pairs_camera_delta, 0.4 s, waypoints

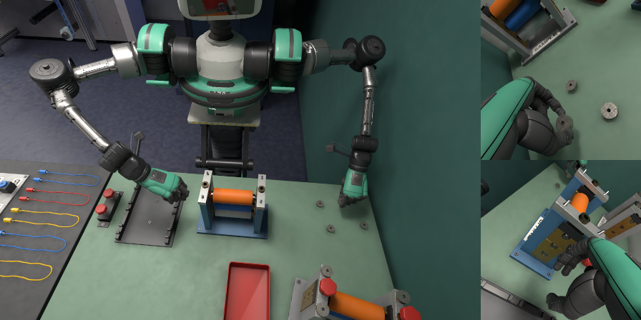R -212 110 777, -3 62 78, 100 8 -3, 34, tips 15 22 124, 24 71 125, 6 71 125, -10 40 66, -21 39 60. L 365 146 892, 0 62 78, 22 -76 61, 10, tips 15 -29 124, 15 -64 125, 6 -44 63, -10 -41 57, -22 -42 51. Base. Camera 849, 1 -62 -78

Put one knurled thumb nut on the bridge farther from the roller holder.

R: position x=+0 y=+0 z=+0 thumb thumb_x=+0 thumb_y=-1 thumb_z=+0 index index_x=+0 index_y=+0 index_z=+0 middle middle_x=+0 middle_y=+0 middle_z=+0 ring ring_x=+0 ring_y=+0 ring_z=+0 little little_x=+0 little_y=+0 little_z=+0 | L: position x=-52 y=-46 z=-61 rotation rx=-0.3 ry=+10.3 rz=+12.7 grip=-10 thumb thumb_x=+2 thumb_y=-10 thumb_z=-3 index index_x=+1 index_y=+9 index_z=-3 middle middle_x=+0 middle_y=+0 middle_z=+0 ring ring_x=+0 ring_y=-2 ring_z=-1 little little_x=+0 little_y=+0 little_z=+0 | base forward=+0 left=+0 turn_left=+0.0
